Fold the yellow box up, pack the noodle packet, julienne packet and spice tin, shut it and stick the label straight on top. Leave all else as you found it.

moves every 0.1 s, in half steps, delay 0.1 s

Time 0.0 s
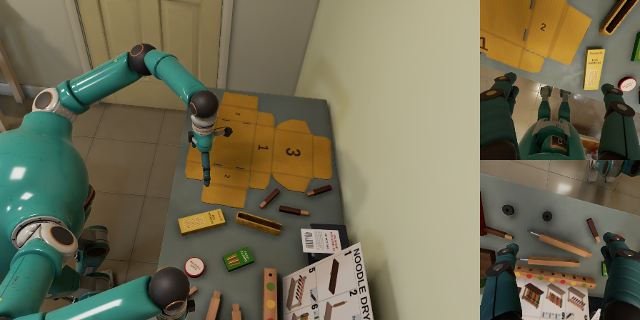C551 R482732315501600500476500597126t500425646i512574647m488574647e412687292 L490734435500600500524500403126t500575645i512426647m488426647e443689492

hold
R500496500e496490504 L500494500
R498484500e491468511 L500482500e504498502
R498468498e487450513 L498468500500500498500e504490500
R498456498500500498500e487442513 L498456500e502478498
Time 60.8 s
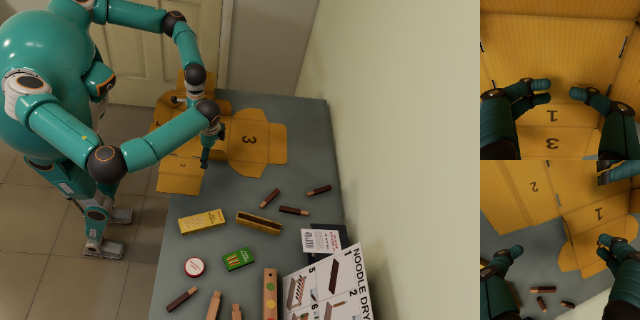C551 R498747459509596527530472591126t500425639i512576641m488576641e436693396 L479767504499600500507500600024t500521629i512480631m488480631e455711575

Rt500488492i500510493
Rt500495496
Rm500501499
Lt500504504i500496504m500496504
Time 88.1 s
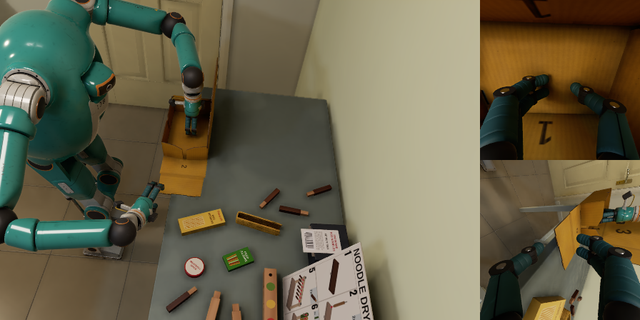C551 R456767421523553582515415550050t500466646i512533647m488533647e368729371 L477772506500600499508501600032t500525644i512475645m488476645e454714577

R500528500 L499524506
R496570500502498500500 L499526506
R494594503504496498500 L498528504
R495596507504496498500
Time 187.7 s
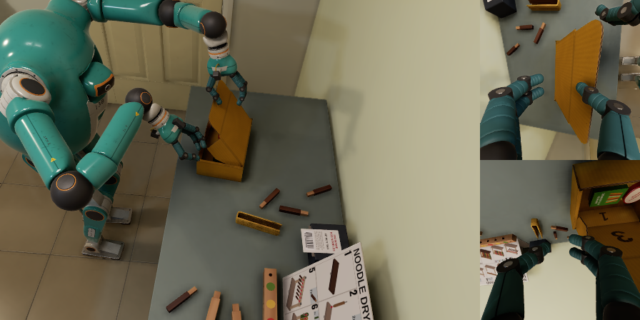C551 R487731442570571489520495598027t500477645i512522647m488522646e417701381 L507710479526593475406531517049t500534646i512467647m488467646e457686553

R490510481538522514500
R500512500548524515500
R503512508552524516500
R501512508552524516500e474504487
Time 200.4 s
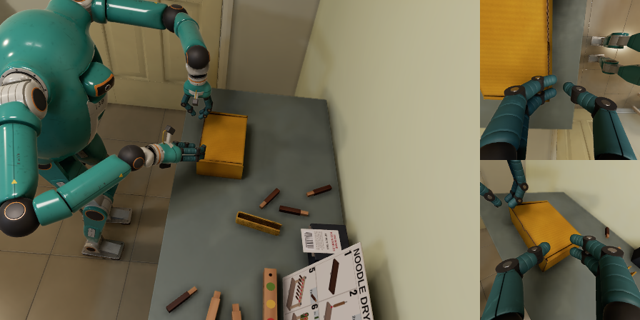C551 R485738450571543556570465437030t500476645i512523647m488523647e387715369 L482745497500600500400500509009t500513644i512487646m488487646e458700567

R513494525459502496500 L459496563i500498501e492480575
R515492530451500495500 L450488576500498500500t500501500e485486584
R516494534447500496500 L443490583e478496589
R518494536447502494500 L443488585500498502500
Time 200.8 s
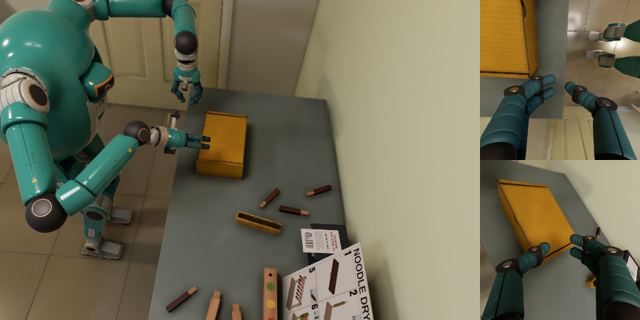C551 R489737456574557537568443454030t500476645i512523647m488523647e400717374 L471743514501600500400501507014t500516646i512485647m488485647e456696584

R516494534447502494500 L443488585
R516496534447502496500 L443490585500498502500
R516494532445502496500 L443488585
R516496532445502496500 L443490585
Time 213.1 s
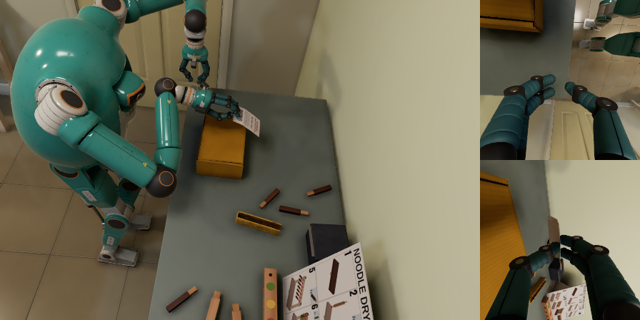C551 R515729483595531495531405498000t500493645i512506646m488505647e462738417 L477739536500600500400500505014t500516645i512485647m488485647e466693609

R500500500 B491496498
B478489494
B467483491
B464481491
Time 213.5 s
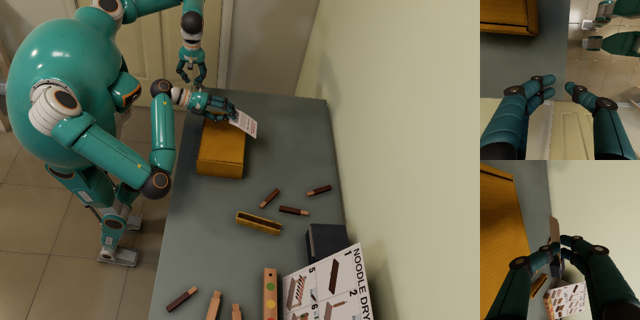C551 R512730481595532494531405498000t500493645i512506646m488505647e456738415 L474740534500600500400500506014t500516645i512485647m488485647e463693606

B470484492
B483491495
hold
hold
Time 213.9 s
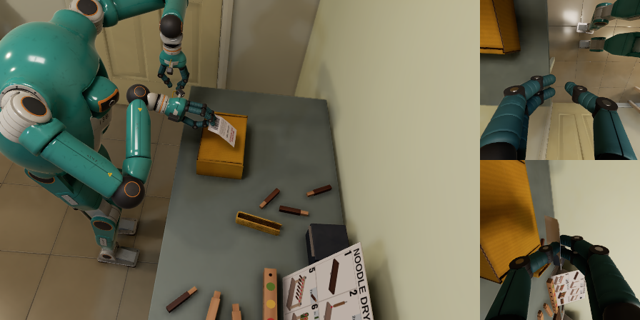C551 R495729471595531492530405497000t500493645i512506646m488505647e441738407 L459739525501600500400501509014t500516645i512485647m488485647e452693599

hold
hold
hold
hold
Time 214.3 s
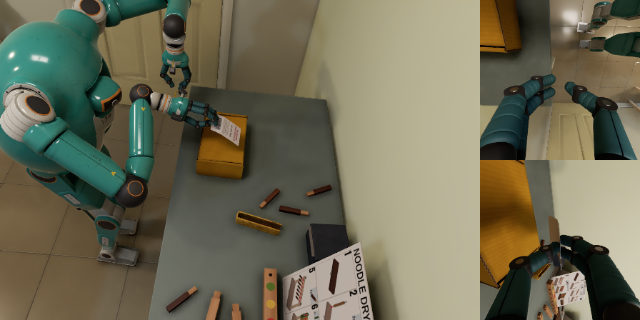C551 R497729472595531492531405497000t500493645i512506646m488505647e442738407 L461739526500600500400500509014t500516645i512485647m488485647e453693599

hold
R514512533500496500500 L532500478t500499500m500501500
R523524558500494500500 L562500457500500498500t500496499i500503499m500504499
R519538544 L575502449500498498500t500497500i500503500m500503500
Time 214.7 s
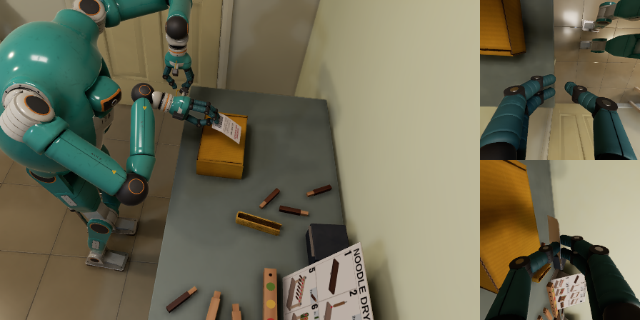C551 R498730475595531493531405498000t500493645i512506646m488505647e442738409 L464739524500600500400500508013t500516645i512485647m488485647e454693597

R504546520500498502500e493514507 L573502450500498498500t500496499i500504499m500504499
R489544505501498508500 L571500450t500500501i500501500m500501500
R482536500502500514500 L571500450500500496500m500499500
R480532500500500518500 L573500450500498496500
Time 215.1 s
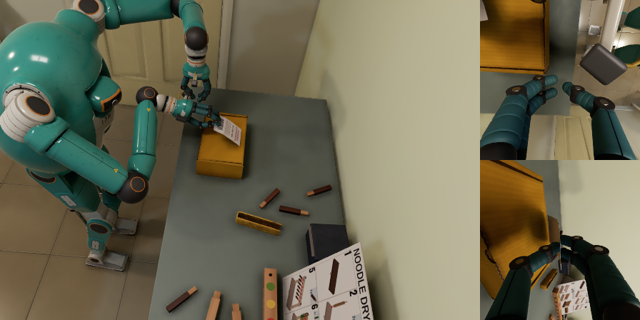C551 R500739481594533495533406498000t500493645i512506646m488505647e441741413 L480739512501600500400501508006t500512645i512489646m488489646e462695584

R480530502500500520500 L573502450
R484530502500500520500 L573502450500500496500
R486528500500500520500 L573500450500500496500
R490518499502500514500 L571500452500498496500
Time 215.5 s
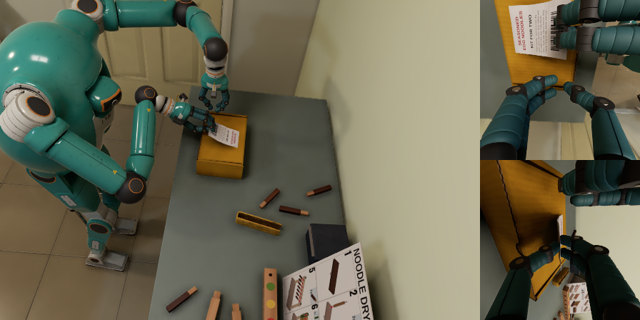C551 R495748481587548495548412498000t500493645i512506646m488505647e439744415 L498739500503600500400503507008t500514646i512488646m488488646e467695569

R496508500501500508500 L571500452
L571502452
R500500500 L563502455500498496500
L537500474
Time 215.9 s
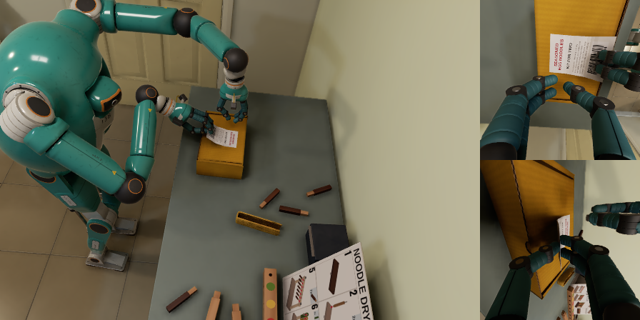C551 R494749481585553495553415497000t500493645i512506646m488505647e439746415 L514740489504600500400504506008t500514646i512488646m488488646e469693552

L513498492
hold
L500500500
hold
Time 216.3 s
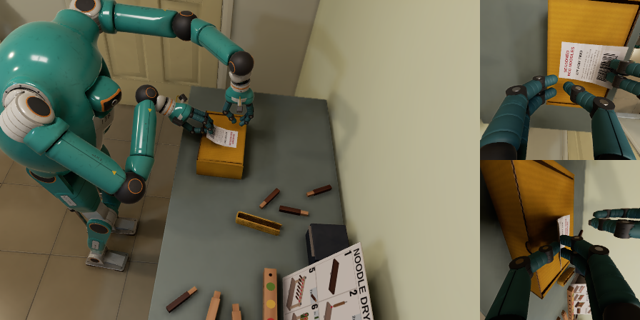C551 R494749481585553495553415497000t500493645i512506646m488505647e439746415 L517739487505600500400505505008t500514646i512488646m488488646e469692545

hold
R504500502
R510500503 L500504500
R513500505 L503518492500502500500
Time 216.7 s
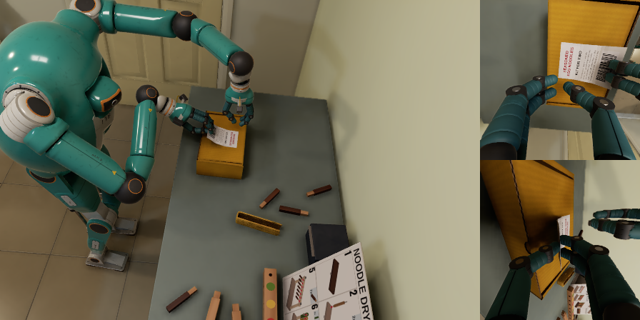C551 R494749481585553495553415497000t500493645i512506646m488505647e439745415 L517739486505600499400505505008t500514646i512488646m488488646e469692546

R511500505 L506534481
R508500503 L507544475
Re504492498 L507546475500502500500
R502500500 L506542481
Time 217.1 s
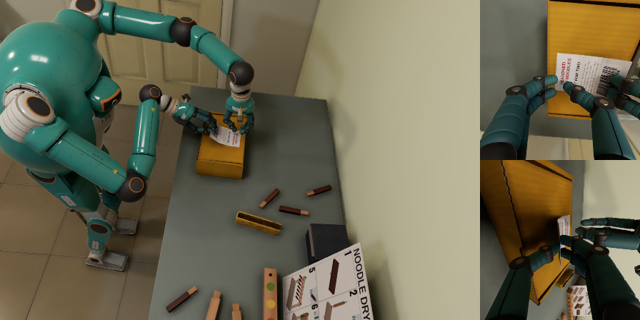C551 R497749482585553495553415497000t500493645i512506646m488505647e439745416 L518747482505600499400505506008t500514646i512488646m488488646e469695542

L503534490
L502530496
L502522500
L502522500
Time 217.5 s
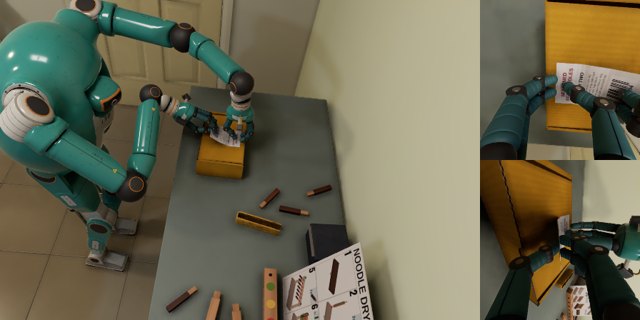C551 R497749482585553495553415497000t500493645i512506646m488505647e440744416 L519753480505600499400505507008t500513646i512488646m488488646e468699538

hold
hold
Lm500501500
hold
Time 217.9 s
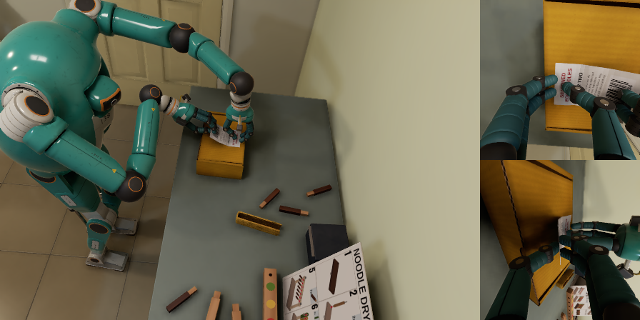C551 R497750482585553495553415497000t500493645i512506646m488505647e440744416 L518753480505600499400505507007t500512644i512488646m488487646e468699537

Lt500502502
Rt500505498i500495498m500492496 Lt500503502
Rt500502499i500498499m500497498
Rt500499500i500501500m500501500
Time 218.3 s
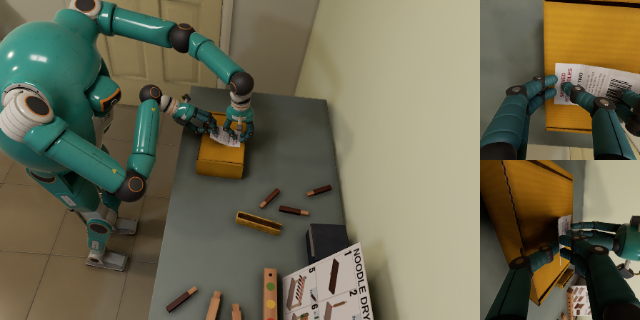C551 R497750482585553495553415497000t500492645i512506646m488505647e440744416 L519753480504600499400505507007t500512644i512488646m488488646e468699537

Rt500498500i500502500m500502500 Lt500503503
Rt500497500i500504500m500503500 Lt500504503
Rt500496500i500505500m500505500
Rt500488499i500512500m500513500
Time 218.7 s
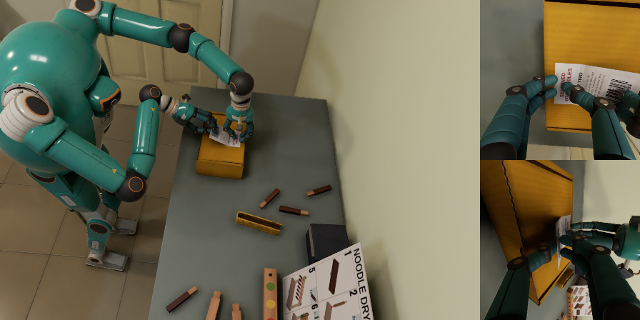C551 R497750482585553495553415497002t500489646i512508646m488508647e440744416 L519753480505600499400505507006t500512645i512488646m488488646e468699537

Rt500487499 Lt500505503
Rt500488499
Rt500493499i500504501 Lt500505503
Lt500505503
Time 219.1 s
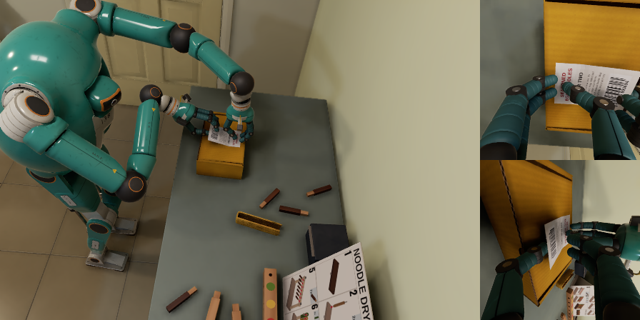C551 R497750482585553495553415497025t500476645i512518646m488519647e440744416 L519753480504600499400505507006t500512645i512488646m488488646e468699537

R496500500t500499499
R492500501t500501500 Lt500505503
R488500501t500503500 Lt500505503
R486500502t500503500 Lt500505503
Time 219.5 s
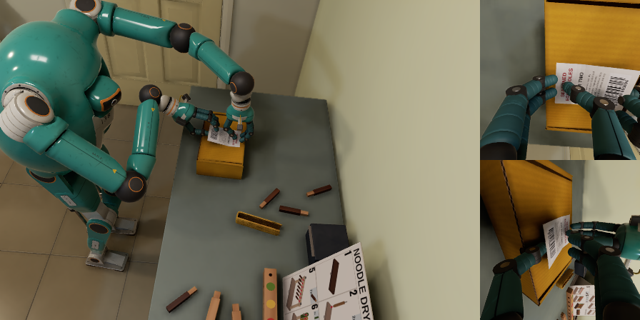C551 R496749482585552495552415497030t500473645i512520647m488520647e440744416 L519753480504600499400505507007t500513645i512488646m488488646e468699537

R486500502t500503500
R486500502t500503500 L502522502502500498500
R482498502t500503499
R480496502t500503499
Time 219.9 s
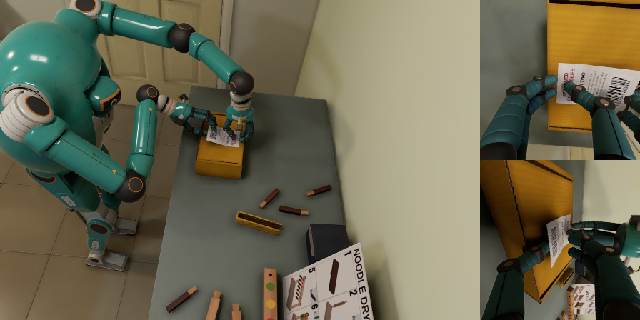C551 R495749482585552495552415497027t500476646i512520647m488520647e439745416 L519753480504600499400504507009t500515646i512488646m488488646e468699537

R476492503 Lt500501501
R476492503 Lt500498500
R482494504 Lt500495499
Rt500502498 Lt500491498
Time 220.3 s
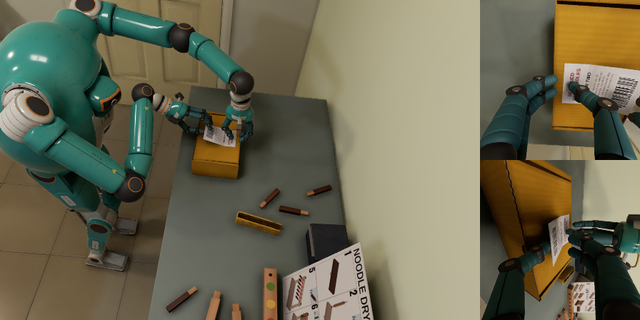C551 R491748482585552495552415497025t500478646i512520647m488520647e439745416 L518752480504600499400504508016t500521648i512488646m488488646e468698537

Rt500501500 Lt500494499
hold
hold
Lt500503502
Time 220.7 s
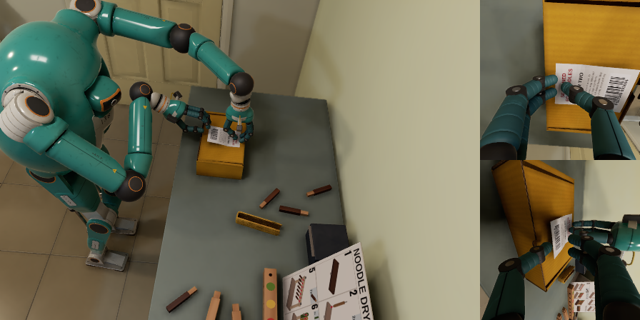C551 R489748483585553495553415497023t500479645i512520647m488520647e439746417 L519753480505600499400505507004t500509644i512488646m488488646e468699537

Rt500499500
Lt500505503
R504504500
R504504502 Lt500506503m500499500
Lt500507503
R504502500
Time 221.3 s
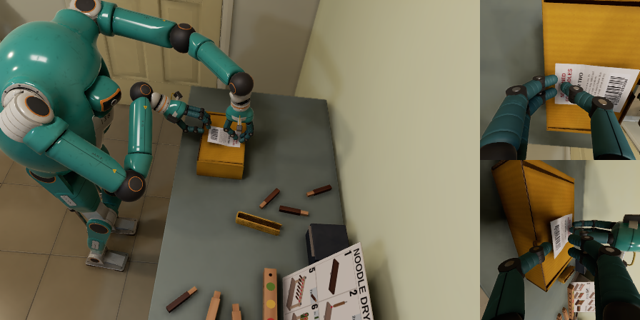C551 R490748483585553495553415497024t500479645i512520647m488520647e439746417 L519753480505600499400505507004t500509644i512488646m488488646e468699537

Lt500508503
Lt500509504m500501500
R496494480501500506500t500492500i500508500m500508500 L496510502t500509504
R486478443502500518500e498492462 L488494503t500510504e504492518
